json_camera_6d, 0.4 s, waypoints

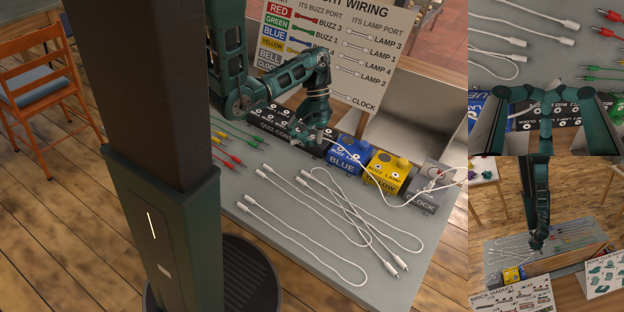R 202 -48 1034, -17 64 75, -48 -72 50, 0, tips 0 -10 137, 5 3 134, -8 5 138. Base. Camera 781, 1 -71 -70
{"arm": {"position": [0.202, -0.048, 1.034], "rotation": [-0.860, 0.274, -0.430, -0.481, -0.717, 0.505], "gripper": 0.000, "thumb": [0.000, -0.010, 0.137], "index": [0.005, 0.003, 0.134], "middle": [-0.008, 0.005, 0.138]}, "base": [0.000, 0.000, 0.000]}

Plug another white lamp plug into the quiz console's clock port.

{"arm": {"position": [0.264, -0.108, 1.041], "rotation": [-0.735, 0.632, -0.247, -0.631, -0.502, 0.592], "gripper": 0.013, "thumb": [0.000, 0.009, 0.121], "index": [-0.015, -0.008, 0.114], "middle": [0.017, -0.009, 0.112]}, "base": [0.000, 0.000, 0.000]}
